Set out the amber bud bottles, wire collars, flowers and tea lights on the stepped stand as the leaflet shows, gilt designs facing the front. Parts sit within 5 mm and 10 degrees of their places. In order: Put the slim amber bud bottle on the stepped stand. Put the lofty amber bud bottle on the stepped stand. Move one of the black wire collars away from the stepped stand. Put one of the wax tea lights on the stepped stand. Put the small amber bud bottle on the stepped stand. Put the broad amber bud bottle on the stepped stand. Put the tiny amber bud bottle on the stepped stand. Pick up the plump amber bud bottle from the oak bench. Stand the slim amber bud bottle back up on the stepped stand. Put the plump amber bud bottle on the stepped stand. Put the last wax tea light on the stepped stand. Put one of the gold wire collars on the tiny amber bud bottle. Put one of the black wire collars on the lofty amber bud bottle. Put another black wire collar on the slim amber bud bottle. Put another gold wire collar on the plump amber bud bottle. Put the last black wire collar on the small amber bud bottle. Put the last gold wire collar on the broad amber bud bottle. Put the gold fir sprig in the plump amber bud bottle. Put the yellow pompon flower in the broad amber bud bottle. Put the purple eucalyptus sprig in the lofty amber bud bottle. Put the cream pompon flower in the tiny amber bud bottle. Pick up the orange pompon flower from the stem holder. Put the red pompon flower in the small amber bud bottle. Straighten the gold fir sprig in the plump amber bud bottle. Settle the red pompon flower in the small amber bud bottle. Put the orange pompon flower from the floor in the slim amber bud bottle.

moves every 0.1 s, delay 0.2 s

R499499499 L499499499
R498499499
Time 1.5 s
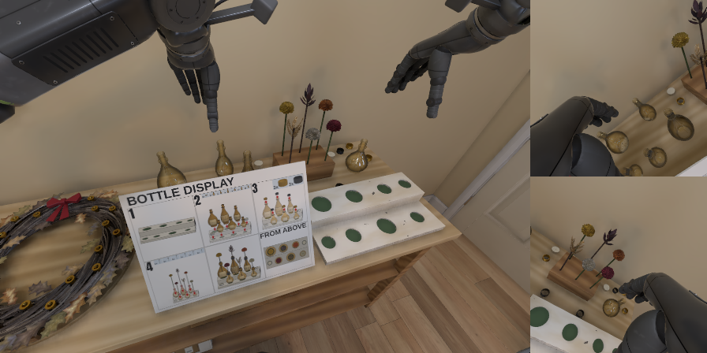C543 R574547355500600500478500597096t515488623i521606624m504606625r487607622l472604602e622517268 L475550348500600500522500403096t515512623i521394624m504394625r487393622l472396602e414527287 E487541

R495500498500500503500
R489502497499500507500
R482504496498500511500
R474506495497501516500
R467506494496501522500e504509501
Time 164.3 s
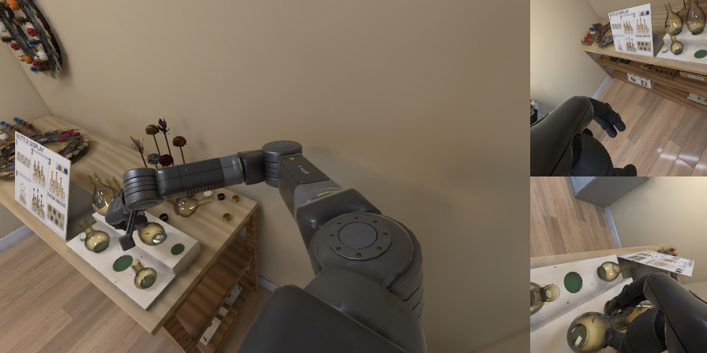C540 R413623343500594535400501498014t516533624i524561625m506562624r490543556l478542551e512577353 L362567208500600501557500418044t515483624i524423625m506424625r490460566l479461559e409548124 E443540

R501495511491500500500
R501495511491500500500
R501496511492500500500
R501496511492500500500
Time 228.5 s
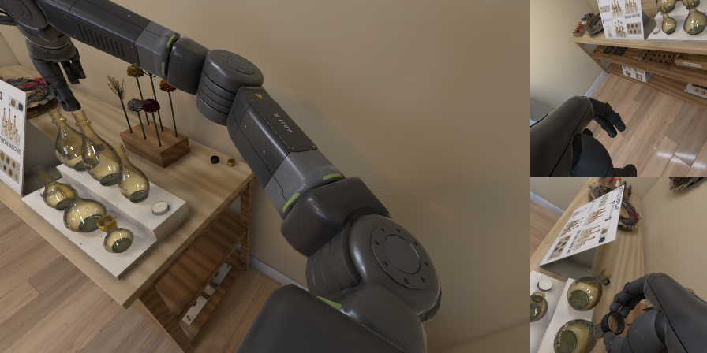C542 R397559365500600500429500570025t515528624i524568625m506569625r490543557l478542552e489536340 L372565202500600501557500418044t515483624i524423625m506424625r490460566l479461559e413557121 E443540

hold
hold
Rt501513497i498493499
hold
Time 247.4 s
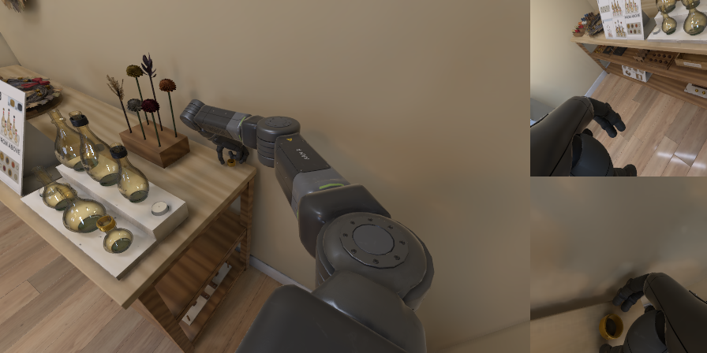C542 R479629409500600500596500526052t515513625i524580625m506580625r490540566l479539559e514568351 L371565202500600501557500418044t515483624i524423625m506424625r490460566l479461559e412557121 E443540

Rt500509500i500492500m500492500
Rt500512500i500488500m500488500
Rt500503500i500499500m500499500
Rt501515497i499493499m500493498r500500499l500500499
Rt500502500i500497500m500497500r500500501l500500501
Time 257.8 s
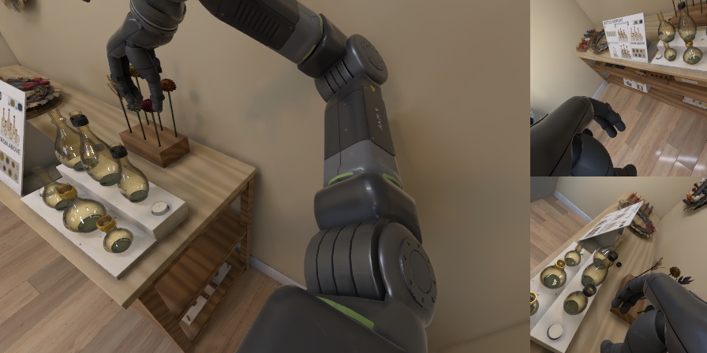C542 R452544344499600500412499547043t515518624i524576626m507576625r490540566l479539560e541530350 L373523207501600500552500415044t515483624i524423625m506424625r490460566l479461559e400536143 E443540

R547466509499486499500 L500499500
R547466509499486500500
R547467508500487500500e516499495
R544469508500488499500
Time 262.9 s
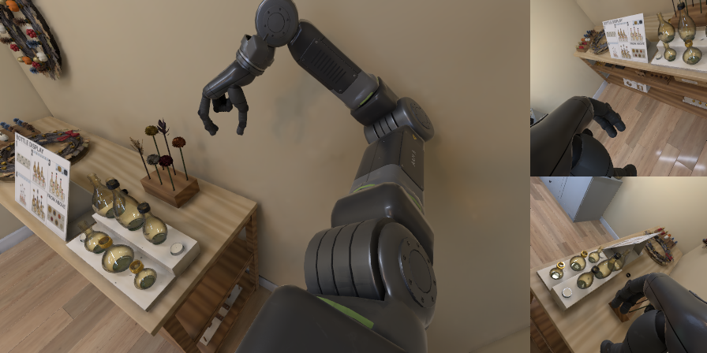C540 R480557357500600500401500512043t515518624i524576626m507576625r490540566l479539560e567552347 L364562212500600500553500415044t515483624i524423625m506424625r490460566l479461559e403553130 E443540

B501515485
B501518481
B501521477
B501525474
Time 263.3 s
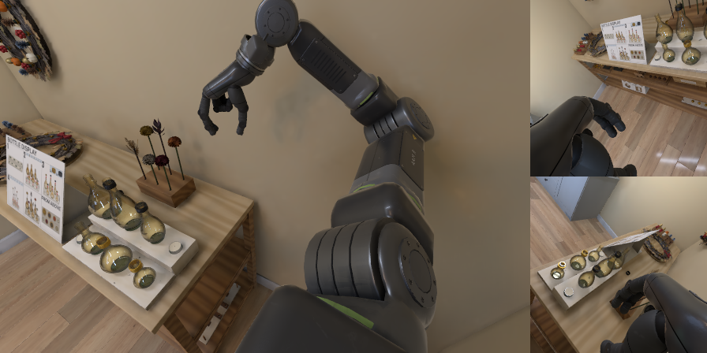C540 R480557357500600500401500513043t515518624i524576626m507576625r490540566l479539560e566552348 L363562212500600500553500415044t515483624i524423625m506424625r490460566l479461559e403553130 E443540

B501528471
B502531468
B502533464
B502537461
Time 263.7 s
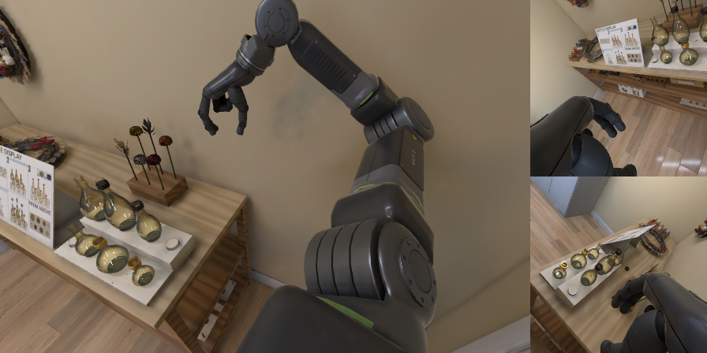C540 R480557357500600500401500513043t515518624i524576626m507576625r490540566l479539560e566552349 L364562212500600500553500415044t515483624i524423625m506424625r490460566l479461559e404553130 E443540

B502539459
B503543456
B503545452
B504548449
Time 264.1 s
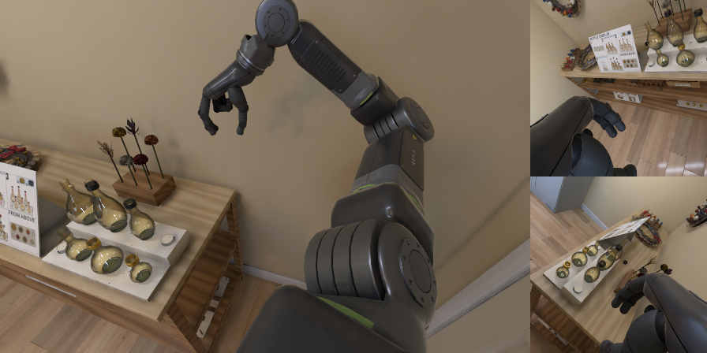C540 R480557357500600500401500512043t515518624i524576626m507576625r490540566l479539560e566552349 L364562212500600500553500415044t515483624i524423625m506424625r490460566l479461559e405553130 E443540

L498500498 B504549447
B504552445
B504554443
B504557440
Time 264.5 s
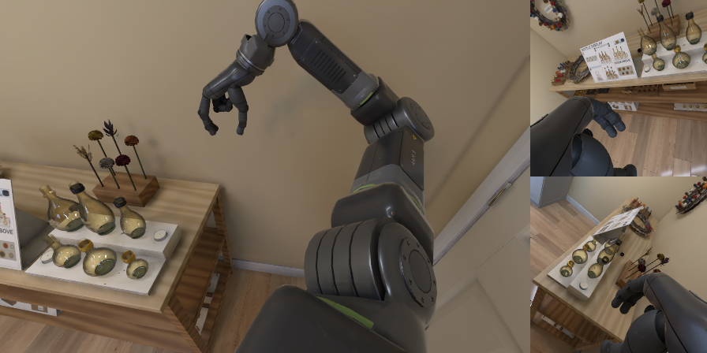C540 R480557357500600500401500512043t515518624i524576626m507576625r490540566l479539560e566552350 L364562212500600500553500415044t515483624i524423625m506424625r490460566l479461559e406553131 E443540

B505559437
B505562435
B505564433
B506565431
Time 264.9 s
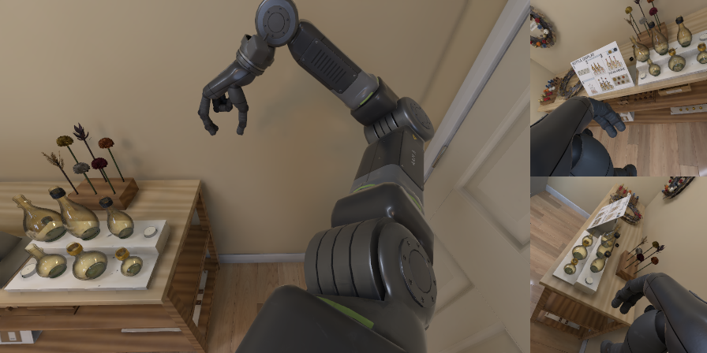C540 R480557357500600500401500512043t515518624i524576626m507576625r490540566l479539560e565552351 L364562212500600500553500415044t515483624i524423625m506424625r490460566l479461559e406553131 E443540

B506566429
B506567429
B506569428
B507571425
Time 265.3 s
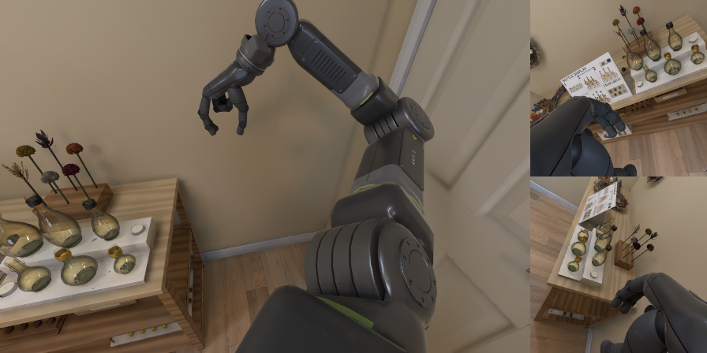C539 R480557357500600500401500513043t515518624i524576626m507576625r490540566l479539560e565552352 L364562212500600500553500415044t515483624i524423625m506424625r490460566l479461559e407553131 E443540

B507570425
B507572423
B507573423
B507573423
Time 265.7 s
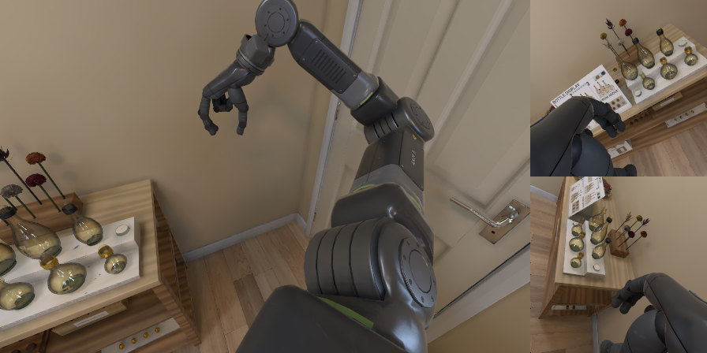C539 R480557357500600500401500512043t515518624i524576626m507576625r490540566l479539560e565552352 L364562212500600500553500415044t515483624i524423625m506424625r490460566l479461559e407553131 E443540

B507574422
B507574421
R498500501 B507575420
B507574421
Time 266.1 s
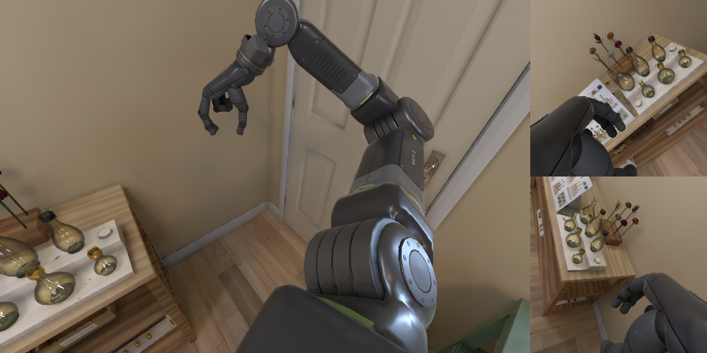C540 R480557357500600500401500512043t515518624i524576626m507576625r490540566l479539560e565552352 L364562212500600500553500415044t515483624i524423625m506424625r490460566l479461559e407553131 E443540

B507575421
B507574422
B507573423
B507572423
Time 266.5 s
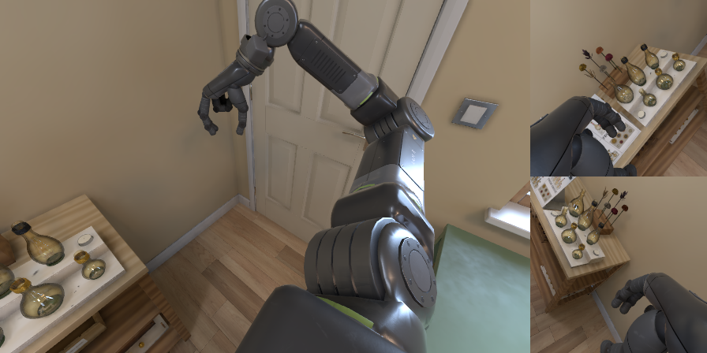C539 R479557357500600500401500513043t515518624i524576626m507576625r490540566l479539560e565552352 L363562212500600500553500415044t515483624i524423625m506424625r490460566l479461559e407553131 E443540

B507572423
B507572424
B507570426
B506569427
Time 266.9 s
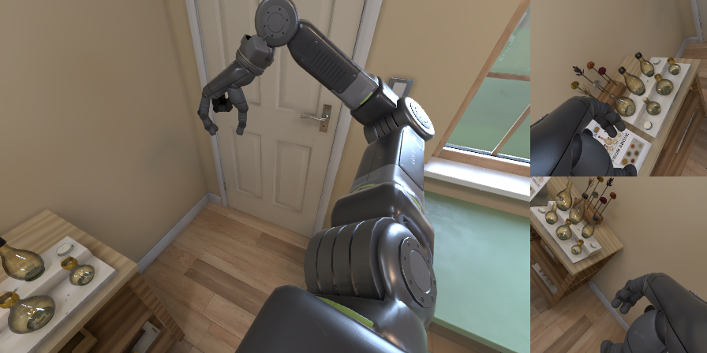C540 R479557357500600500401500513043t515518624i524576626m507576625r490540566l479539560e565552352 L363562212500600500553500415044t515483624i524423625m506424625r490460566l479461559e407553131 E443540

B506569427
B506566430
B506565431
B505562434
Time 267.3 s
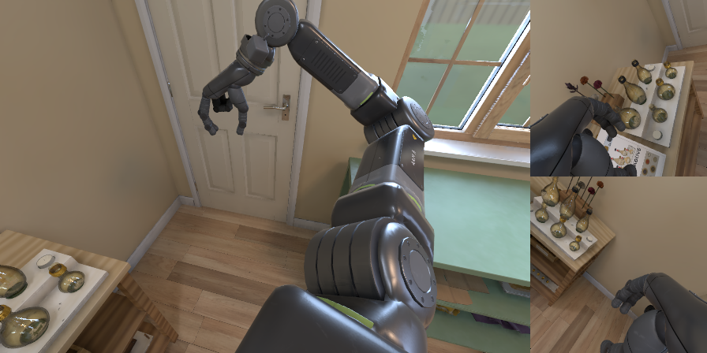C539 R480557357500600500401500512043t515518624i524576626m507576625r490540566l479539560e565552352 L364562212500600500553500415044t515483624i524423625m506424625r490460566l479461559e407553131 E443540

B505562434
B505560437
B505557440
B504555442
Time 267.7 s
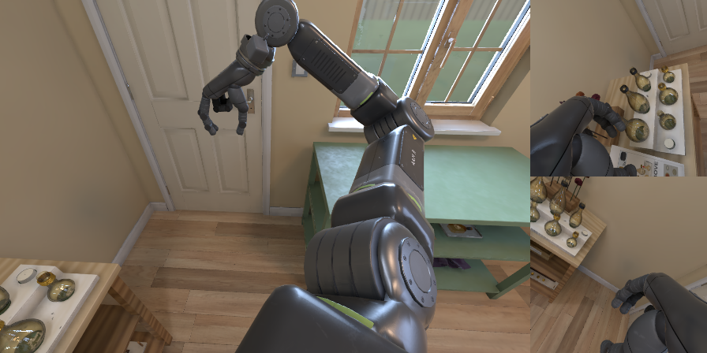C539 R480557357500600500401500513043t515518624i524576626m507576625r490540566l479539560e566552351 L364562212500600500553500415044t515483624i524423625m506424625r490460566l479461559e406553131 E443540

B504553444
B504551446
B504547449
B503546451
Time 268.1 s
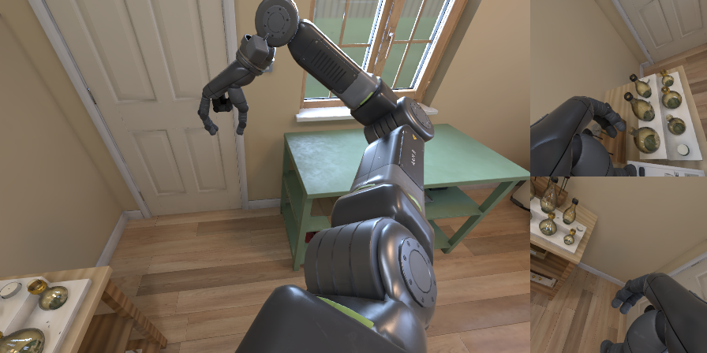C539 R480557357500600500401500513043t515518624i524576626m507576625r490540566l479539560e566552351 L364562212500600500553500415044t515483624i524423625m506424625r490460566l479461559e406553131 E443540

B502543455
B502541458
B503537460
B502534463
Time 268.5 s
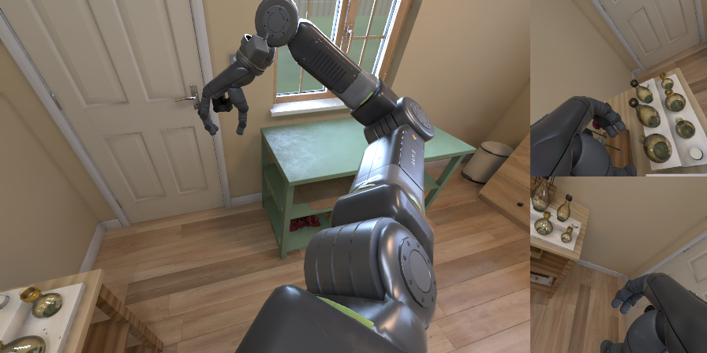C539 R480557357500600500401500513043t515518624i524576626m507576625r490540566l479539560e566552350 L364562212501600500553500415044t515483624i524423625m506424625r490460566l479461559e405553131 E443540

B502531467
B501529470
B501526473
B501522476
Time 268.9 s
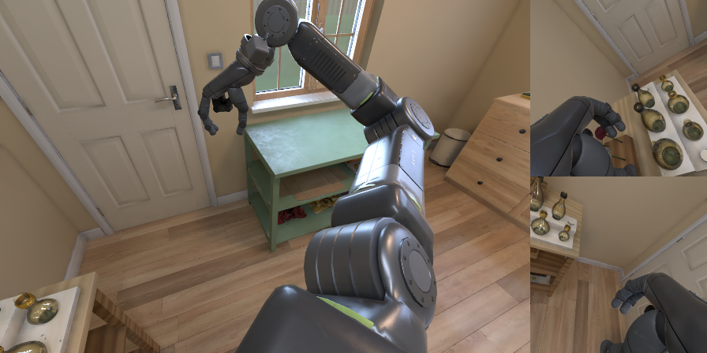C539 R480557357500600500401500513043t515518624i524576626m507576625r490540566l479539560e567552349 L364562212501600500553500415044t515483624i524423625m506424625r490460566l479461559e405553131 E443540

B501519480
B501516484
B500513487
B500509490
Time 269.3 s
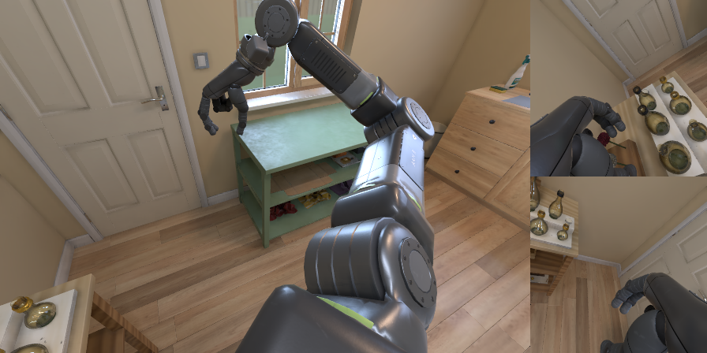C539 R480557357500600500401500513043t515518624i524576626m507576625r490540566l479539560e567552348 L364562212501600500553500415044t515483624i524423625m506424625r490460566l479461559e404553131 E443540

B500506494
hold
hold
hold
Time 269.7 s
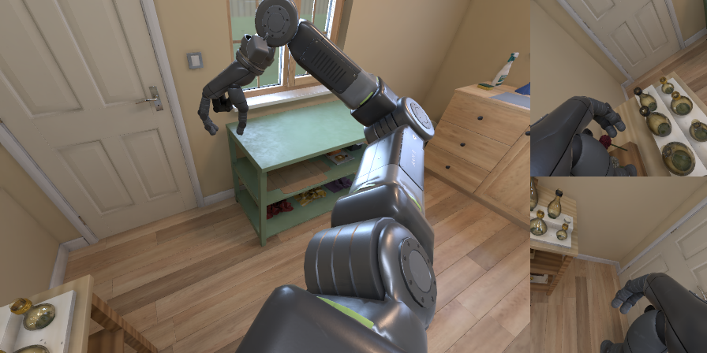C539 R480557357500600500401500513043t515518624i524576626m507576625r490540566l479539560e567552347 L364562212501600500553500415044t515483624i524423625m506424625r490460566l479461559e403553131 E443540

hold
hold
hold
hold
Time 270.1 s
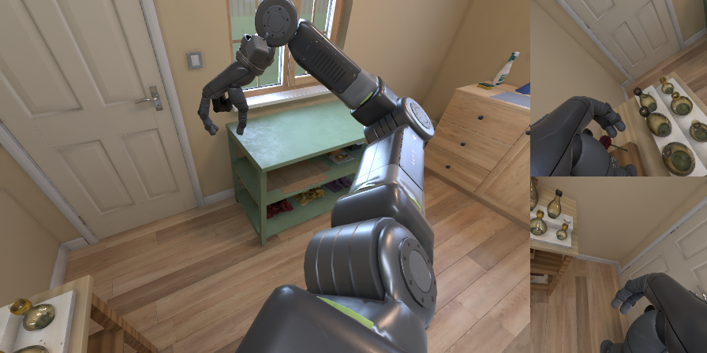C540 R480557357500600500401500512043t515518624i524576626m507576625r490540566l479539560e567552347 L364562212500600500553500415044t515483624i524423625m506424625r490460566l479461559e402553130 E443540

E511500
E532500
E561499
E592498
E620497
E643496
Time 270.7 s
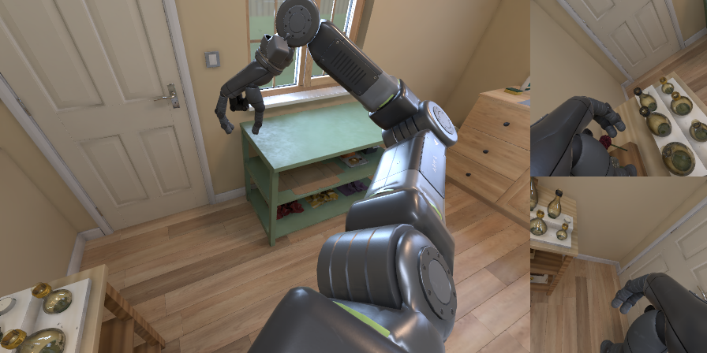C540 R493557359500600500403500522043t515518624i524576626m507576625r490540566l479539560e579552340 L363562226500600500544500410044t515483624i524423625m506424625r490460566l479461559e393553141 E448539

E660496
E669495
E672495
E665496
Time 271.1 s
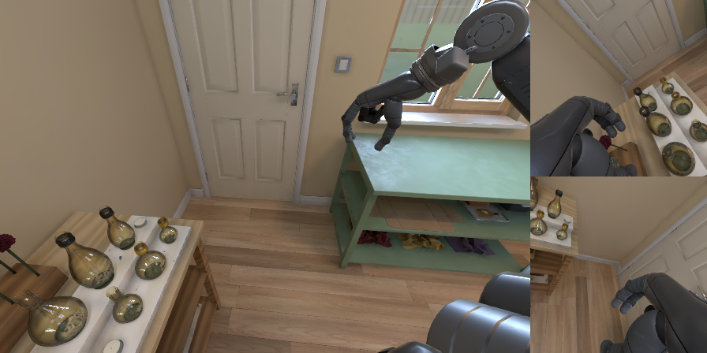C539 R563557343500600500428500570043t515518624i524576626m507576625r490540566l479539560e627552282 L383562298500600500491500400044t515483624i524423625m506424625r490460566l479461559e365553209 E480539

E652496
E631497
E605497
E574498
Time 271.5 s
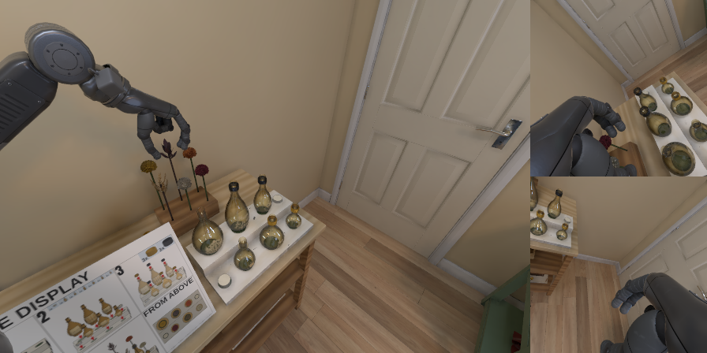C538 R625558275500600500491500600043t515518624i524576626m507576625r490540566l479539560e633553187 L458563357500600500428500430044t515483624i524423625m506424625r490460566l479461559e387554301 E520538

hold
hold
hold
hold
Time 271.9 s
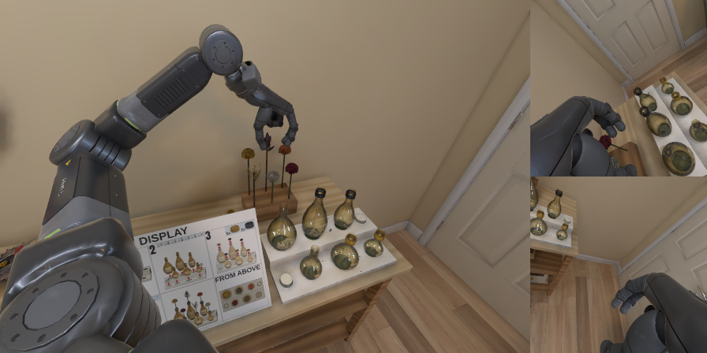C537 R634558226500600500528500596043t515518624i524576626m507576625r490540566l479539560e610553141 L509563363500600500408500461044t515483624i524423625m506424625r490460566l479461559e422554338 E542537

hold
hold
hold
L495511502500502500500t500504500i500496500m500496500
L491525504500505500500
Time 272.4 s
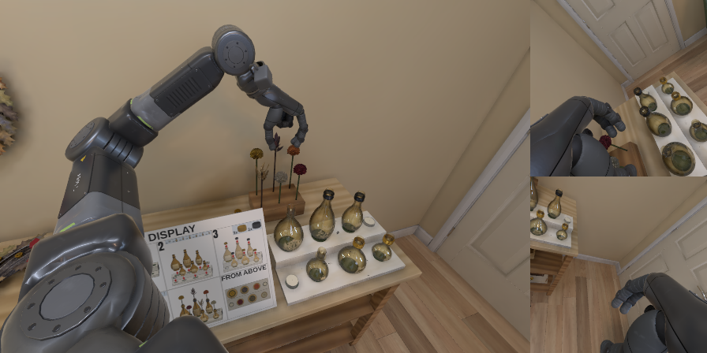C537 R634558223500600500530500595043t515518624i524576626m507576625r490540566l479539560e608553139 L512563363500600500407500464044t515483624i524423625m506424625r490460566l479461559e425554339 E543537

L485540507500508500500
L481547508500509500500
L479553509500510500500
L480553509500510500500
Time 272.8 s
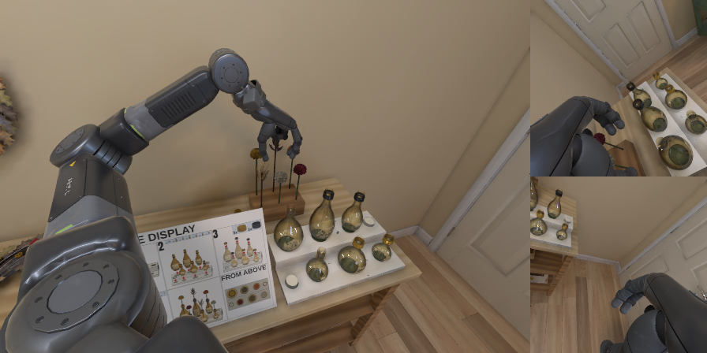C537 R634558223500600500530500595043t515518624i524576626m507576625r490540566l479539560e608553139 L508574365500600500404500471052t515487624i524420625m506420625r490460566l479461559e419556336 E543537

L481553509500510500500
L481553509500510500500
L481553509500510499500
L480554509500511499500
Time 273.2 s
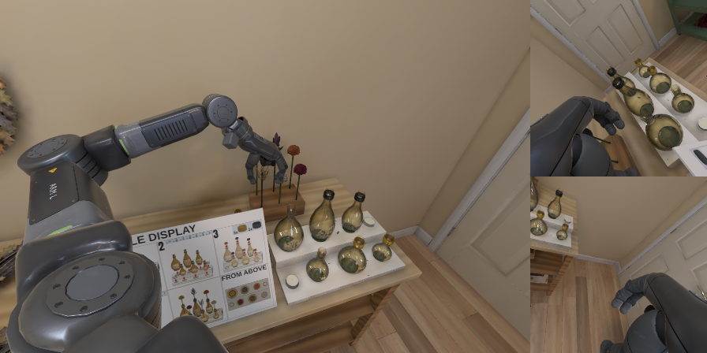C537 R634558223500600500530500595043t515518624i524576626m507576625r490540566l479539560e609553139 L500596368499600500401499485052t515487624i524420625m506420625r490460566l479461559e411558330 E543537

L480553509500511500500
L480553508500510500500
L481553508501510500500
L481554509501510500500
